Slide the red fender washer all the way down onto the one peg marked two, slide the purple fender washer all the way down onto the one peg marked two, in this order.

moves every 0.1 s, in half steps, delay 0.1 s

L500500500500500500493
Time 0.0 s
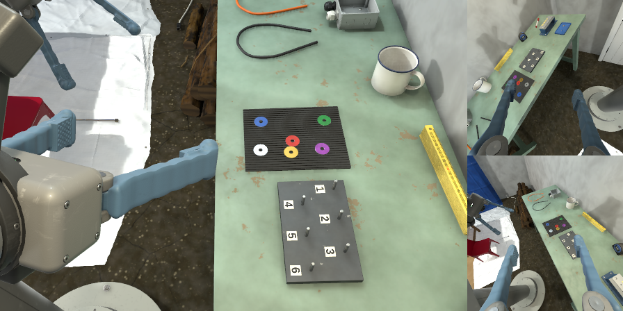C554 R478573305526563574595497469124e481593204 L447608373558567453419543460124e370627440

L510500500500496502500
L526500503497488504480
L548504506495478505500
L568506508493468507467
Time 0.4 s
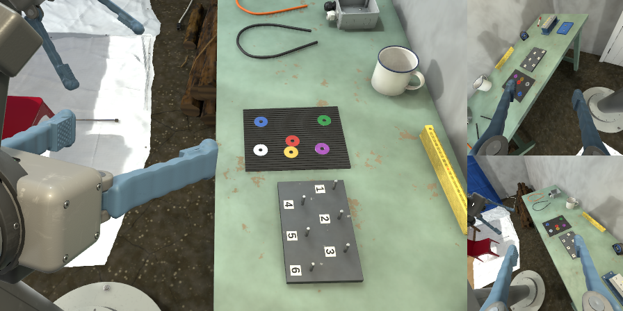C554 R478573305526563574595497469124e481593204 L451608373559567456420541455111e372626440

L582510509491462506500
L588512510490458508486e561502480
L590518510488456508500e559496481
L590522510488456508486e551482490
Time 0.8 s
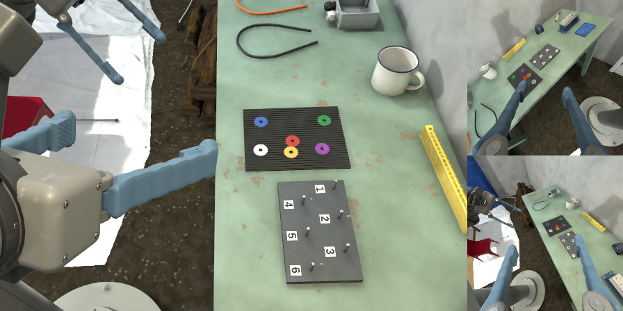C554 R478573305526563574595497469124e481593204 L465610374565568466431533436078e382626437

L590526510490456508500e543468501
L587528512490456508486e542460503
L585532511490456508500e542460503
L583536511490456508486e545460499
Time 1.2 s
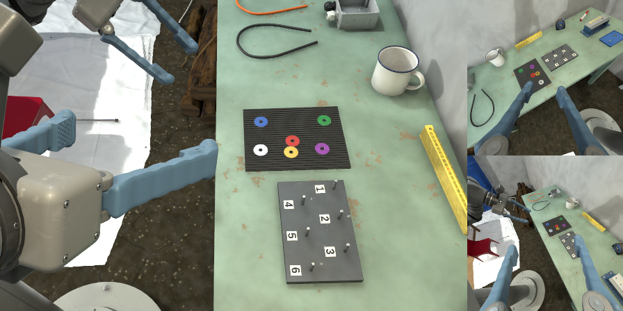C554 R478573305526563574595497469124e481593204 L479614376567570477446526420051e388622437

L582540511490456508500e546460495
L582544511488456508486e549462492
L578548510488456508500e549462488
L578550510488456508485e550462484
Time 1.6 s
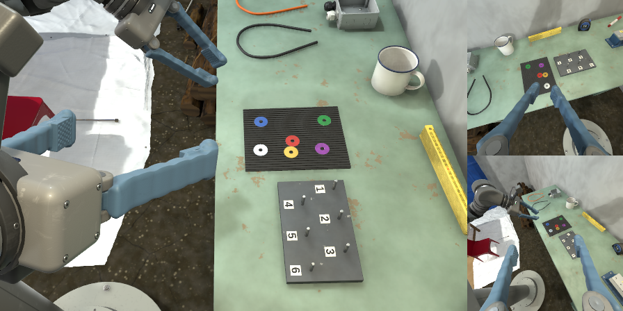C554 R478573305526563574595497469124e481593204 L495622378567573492470517406025e399613436

L573554511490458508500e553456482
L571556511490458508489e553454480
L569560510490456508500e554454476
L565562509490456508500e555462468
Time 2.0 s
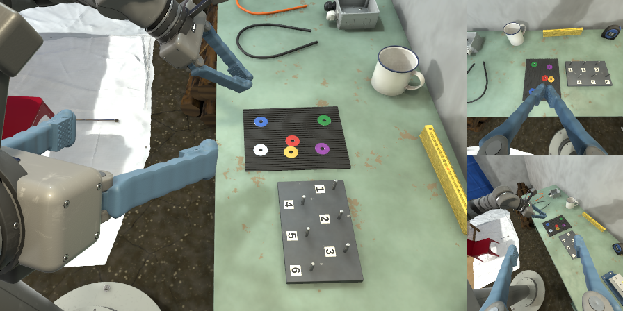C554 R478573305526563574595497469124e481593204 L507632379564577504494510401000e408606432

L562566509490456508500e555472462
L558570508488456508500e554482456
L554574507488458508500e553490452
L548578506488458508500e551496449
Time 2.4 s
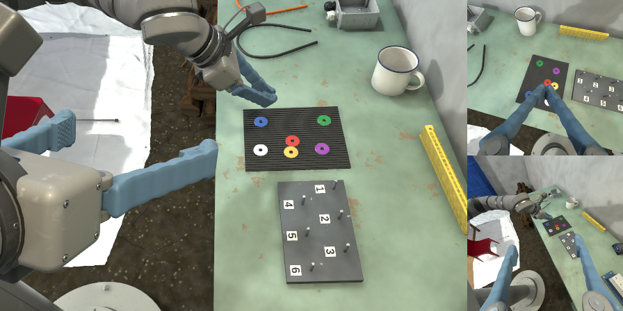C554 R478573305526563574595497469124e481593204 L517643380557581515519504402000e417602425

L542582505490460508500e547496448
L536588503490462508500e543496450
L528584504493472505500e533498460
L518578504e520502473
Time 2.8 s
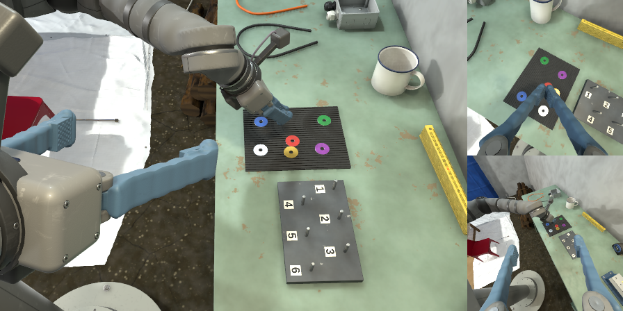C554 R478573305526563574595497469124e481593204 L524658381549585522540500408000e425601417

L510560502e509502486
L504542501e506500493
L500524500500500500500e503496496
L500514500e502492498
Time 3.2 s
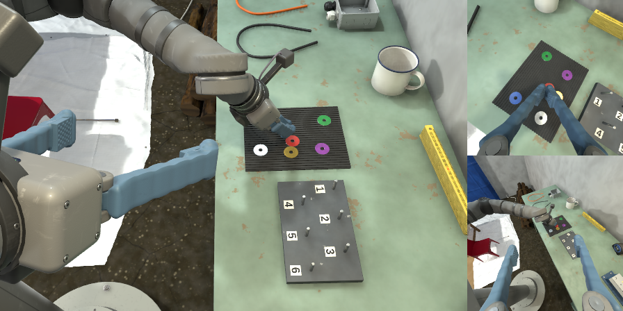C554 R478573305526563574595497469124e481593204 L525666381548585523542500409000e426601415

Le504488501
hold
L498502500e502488500
hold
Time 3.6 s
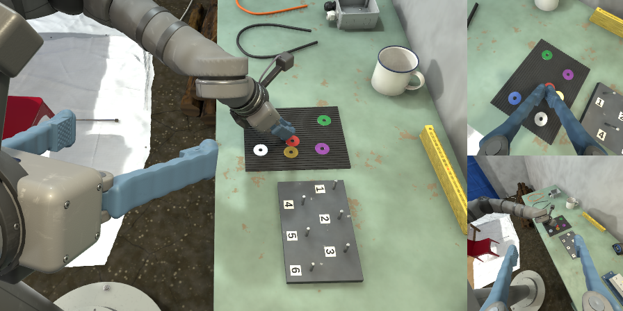C554 R478573305526563574595497469124e481593204 L525667381548585523542500409000e427600415

hold
hold
L500502500
L498510498
L497520495500498500500e505500495
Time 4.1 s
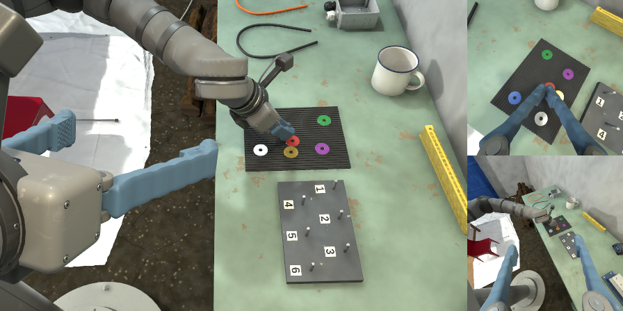C554 R478573305526563574595497469124e481593204 L525668381548585523542500409000e427599415

L497524495e506496493
L501522496e507492493
L510514500e510492490
L522506500e514490482
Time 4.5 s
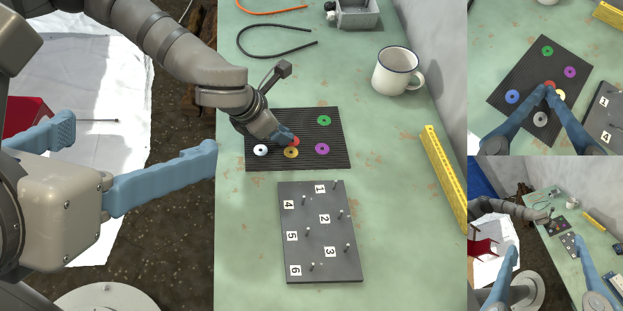C554 R478573305526563574595497469124e481593204 L525671381548585523543500410000e428598414

L530506502e517490477
L534506503e517492475
L524506503
hold
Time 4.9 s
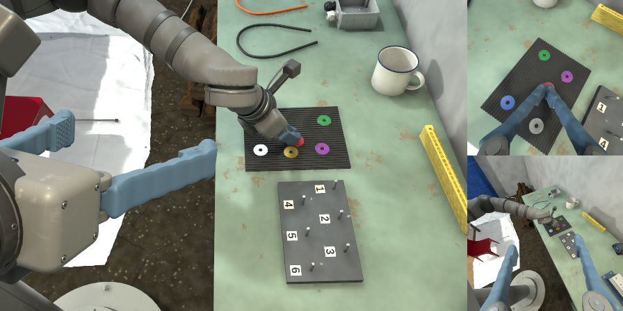C554 R477573305526563574595497469124e481593204 L530671381548585523543500410000e430596410

hold
hold
hold
L503498505500514500500
L504494509500530500500
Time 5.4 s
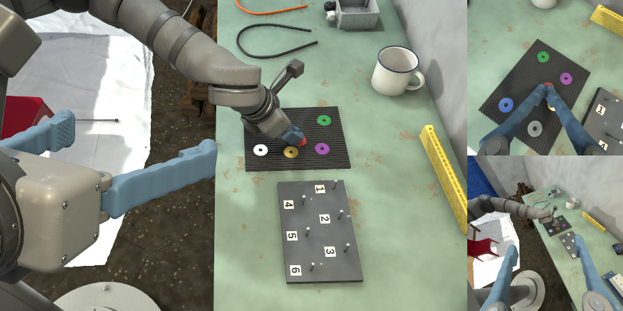C554 R477573305526563574595497469124e481593204 L530671381548585523543500410000e430596410

L505492513500540500500
L506494511500544500500
L506496511500544500500
L506500511500546498500
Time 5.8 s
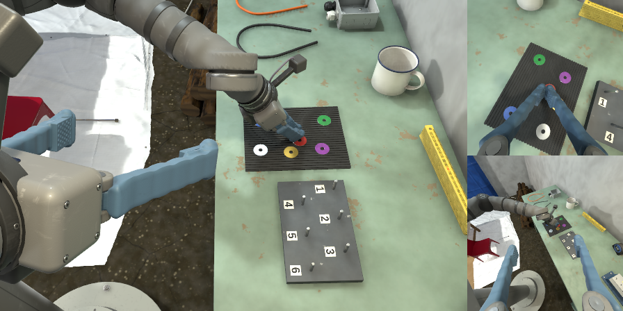C554 R478573305526562574595497469124e481593204 L531670382551585513525500403000e427596415

L507498514498546498500
L505500513498546500500
L505500513498544500500
L506502511500542500500
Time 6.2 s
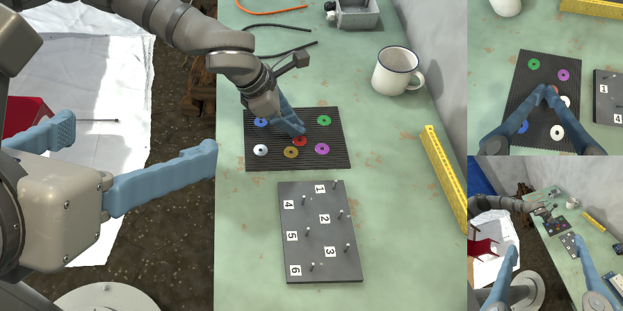C554 R478573305526563574595497469124e481593204 L532670385553585497494500400000e423597420

L505506507500530500500
L502512500
L502512490
L504508482
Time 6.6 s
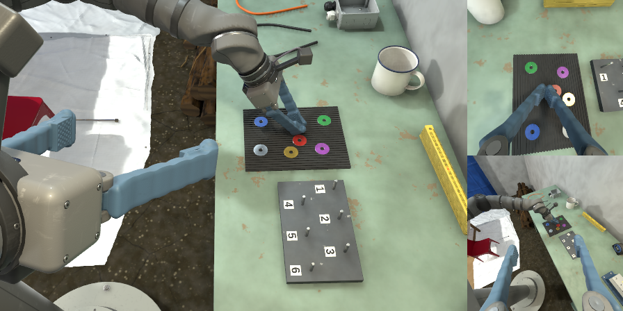C554 R478573305526563574595497469124e481593204 L533671386552585489479500402000e422598421

L507506475
L511506467
L513506466
L510506473
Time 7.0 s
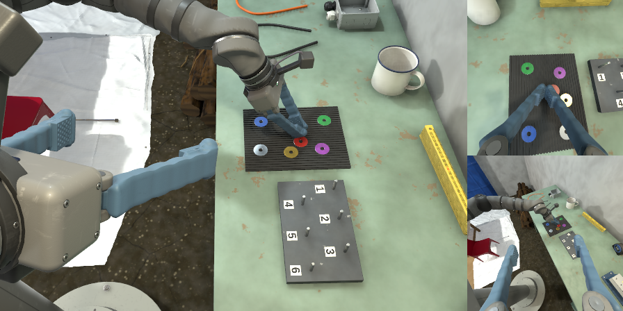C554 R478573305526563574595497469124e481593204 L534671383552585489478500402000e424598419

L506508479
hold
L502508492
hold
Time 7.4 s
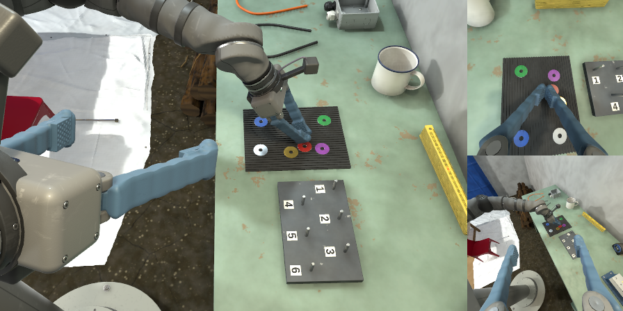C554 R477573305526563574595497469124e481593204 L535671380552585489478500402000e425598417

hold
L505500505500502500500
L509496514500504500500
L509500514500504500500
